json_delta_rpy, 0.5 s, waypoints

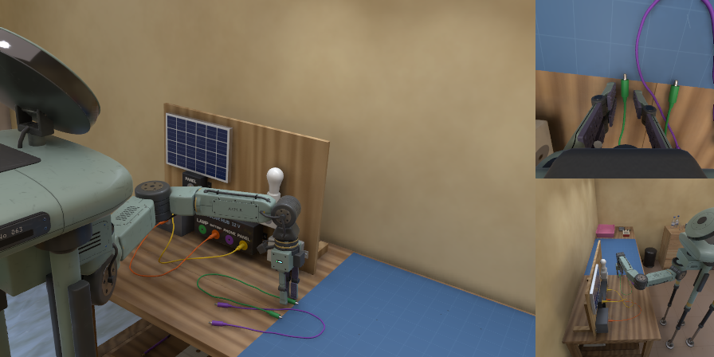R 707 -213 23, 1 -9 -100, -99 -10 0, 28. Base. Camera -329 -792 809, 79 50 -36, 56 -83 6

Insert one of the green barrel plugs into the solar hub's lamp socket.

{"arm": {"position": {"x": 0.1, "y": 0.0, "z": -3.4}, "rotation": {"roll": 0.0, "pitch": -0.1, "yaw": 0.0}, "grip": 0.00}, "base": {"forward": 0.1, "left": 0.0, "turn_left": 0.0}}
